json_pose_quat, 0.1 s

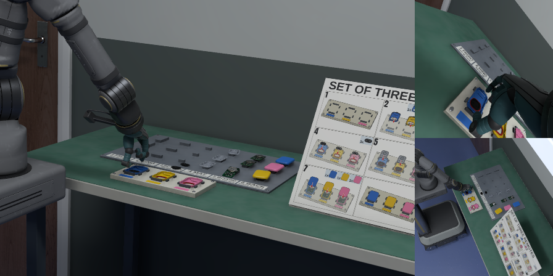R 316 -187 24, 0 1 -100, 100 3 0, 31, tips 13 10 91, 13 69 91, 6 37 62. Base. Camera -993 -1041 503, 86 44 -25, 47 -88 6
{"arm": {"position": [0.316, -0.187, 0.024], "rotation": [0.003, -0.698, -0.716, -0.001], "gripper": 0.031, "thumb": [0.013, 0.010, 0.091], "index": [0.013, 0.069, 0.091], "middle": [0.006, 0.037, 0.062]}, "base": [0.000, 0.000, 0.000]}

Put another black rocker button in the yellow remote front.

{"arm": {"position": [0.330, -0.194, 0.032], "gripper": 0.022, "thumb": [0.014, 0.015, 0.091], "index": [0.014, 0.064, 0.091]}}
